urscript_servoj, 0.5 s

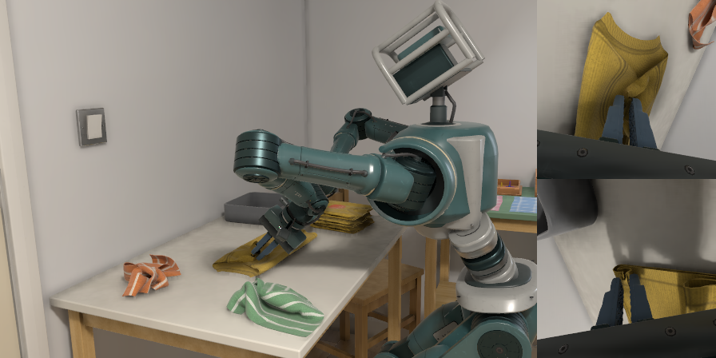R joints 105 27 -121 120 -138 71 20, 493 -87 804, 70 0 -71, -71 0 -70, 10. L joints 111 41 -128 138 -145 74 22, 431 159 812, 70 1 -71, 71 0 70, 9. Torso joints 250. Base. Camera -171 1264 1237, 45 -87 -19, -89 -45 -4
servoj([1.8360, 0.4639, -2.1124, 2.1015, -2.4045, 1.2384, 0.3518]) # right
rq_move(232) # right
servoj([1.9300, 0.7240, -2.2351, 2.4152, -2.5248, 1.2935, 0.3876]) # left
rq_move(234) # left
set_torso([0.250])
set_base([0.000, 0.000, 0.0000])

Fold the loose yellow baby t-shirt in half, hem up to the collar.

servoj([1.8493, 0.4721, -2.1045, 2.1310, -2.3940, 1.2564, 0.3569]) # right
rq_move(216) # right
servoj([1.9421, 0.7260, -2.2242, 2.4382, -2.5074, 1.3111, 0.3908]) # left
rq_move(213) # left
